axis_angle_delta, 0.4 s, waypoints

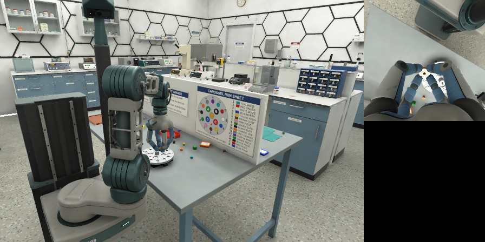R 2 363 981, 0 0 -100, -95 30 0, 20, tips 0 -19 158, 19 0 158, 0 20 158, -20 0 157. Base. Camera 716 -127 1407, -72 61 -33, 65 76 2

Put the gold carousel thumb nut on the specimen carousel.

position: -4.6 2.1 -0.1; rotation: 0.01 0.00 1.00 44.4; gripper: 0.5; thumb: 0.1 1.5 -0.7; index: -2.3 -0.2 -1.3; middle: 0.5 -2.3 -1.3; ring: 1.8 -0.2 -0.9
base: 0.0 0.0 0.0
